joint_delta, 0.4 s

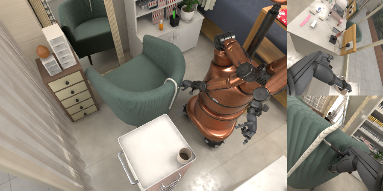R joints -74 95 -44 129 -25 12 168, 336 -162 685, 30 -20 -93, 4 -98 22, 0, tips 12 30 105, 19 38 45, 4 37 42, -10 36 43. L joints 23 -8 7 135 64 -27 54, 438 387 1049, 98 4 -20, 17 -71 68, 61, tips 13 11 103, 13 -89 104, 5 -36 62, -8 -34 56. Torso joints 26. Camera 1000 491 1971, -25 -49 -84, -87 49 -3

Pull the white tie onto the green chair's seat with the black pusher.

R519502508482497512488501t500501500i500501499m500501500r500501500 L500500500500500500500501t500500500i500500500m500500500r500500500
